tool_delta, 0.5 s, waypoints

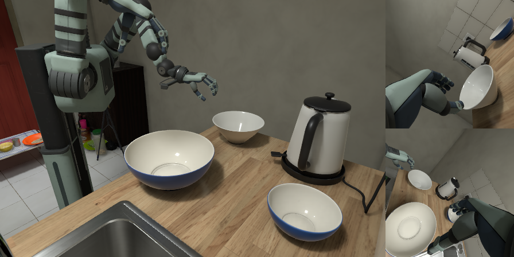R -116 73 581, 0 100 0, 100 0 8, 81, tips 13 -10 103, 18 89 104, 3 90 105, -11 90 102. L 59 281 880, 56 81 -15, -74 58 36, 37, tips 13 -15 104, 18 -64 106, 4 -65 105, -10 -65 102. Camera 443, 0 43 90, 100 0 0

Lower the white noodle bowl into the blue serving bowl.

R500500500500500500500 L526511533519502514501t500500500i500500501m500501500r500500500
